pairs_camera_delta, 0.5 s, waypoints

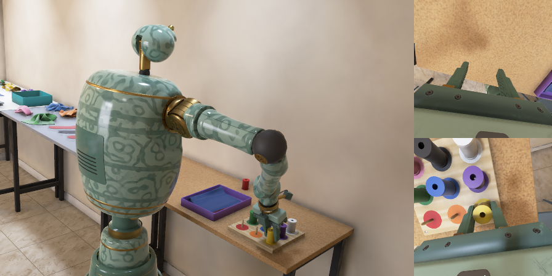R 228 340 1505, 16 86 49, 69 26 -67, 32. L -240 8 2043, -7 96 28, 76 23 -61, 60. Base. Camera 754, 8 -96 -28

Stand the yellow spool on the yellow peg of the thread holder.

R: position x=+0 y=+1 z=+0 grip=+14 | L: position x=+0 y=+0 z=+0
